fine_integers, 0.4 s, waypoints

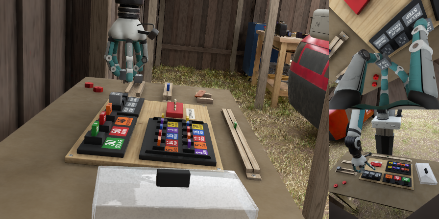R 685 -59 958, 1 0 -100, 99 -10 1, 26, tips 0 -20 146, 98 -32 141, 11 18 145, -11 18 145, -90 -29 144. Base. Camera 592 1028 1153, -3 -96 -26, -100 0 8
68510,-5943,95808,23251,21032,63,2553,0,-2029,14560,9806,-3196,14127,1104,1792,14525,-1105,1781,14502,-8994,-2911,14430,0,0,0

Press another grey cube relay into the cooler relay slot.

69311,814,94319,22631,21767,-25,1080,0,1077,12357,9989,-3266,14035,4,-808,12825,-5,-719,12902,-8935,-2878,14456,-2,2,1
